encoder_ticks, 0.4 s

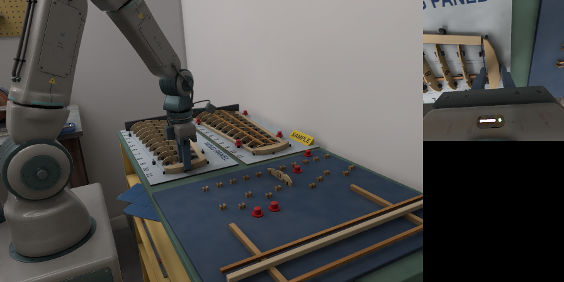R joints -14 16 11 129 -5 35 29, 397 154 28, 0 1 -100, 0 -100 -1, 33. Torso joints 511. Base. Camera 161 -663 387, 34 88 -34, 92 -39 -7
1889,2229,2179,3520,1994,2446,2381,33,511,0,0,2048

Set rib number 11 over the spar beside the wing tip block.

1964,2187,2195,3462,2010,2547,2166,33,511,0,0,2048
